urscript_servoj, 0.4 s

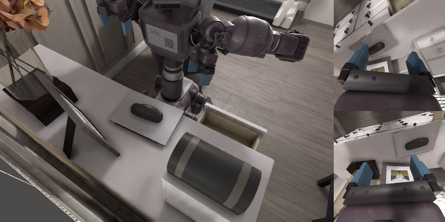R joints 137 50 -83 94 -46 97 -104, 460 -3 1417, 0 0 -100, 0 100 0, 94. L joints 60 104 -17 132 111 -94 14, 415 336 1294, 31 0 -95, 61 77 20, 94. Torso joints 247. Camera 942 523 1829, -49 -31 -82, -53 85 -1
servoj([2.3916, 0.8673, -1.4409, 1.6443, -0.8042, 1.6978, -1.8159]) # right
rq_move(0) # right
servoj([1.0534, 1.8149, -0.2958, 2.2965, 1.9400, -1.6357, 0.2385]) # left
rq_move(0) # left
set_torso([0.247])

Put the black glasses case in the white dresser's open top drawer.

servoj([2.3949, 0.8701, -1.4389, 1.6472, -0.8020, 1.6993, -1.8131]) # right
servoj([1.2313, 1.4750, -0.5093, 2.2434, 1.7814, -1.7862, 0.1330]) # left
